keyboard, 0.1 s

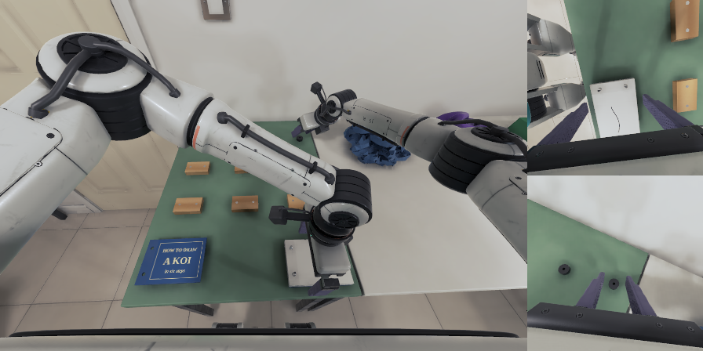R 150 467 618, -23 79 57, 93 0 38, 50. L 107 467 136, 0 100 0, -3 0 100, 128. Base. Head 0 50. Camera 509, 0 77 64, 100 0 0

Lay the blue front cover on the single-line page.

L> a15 r10
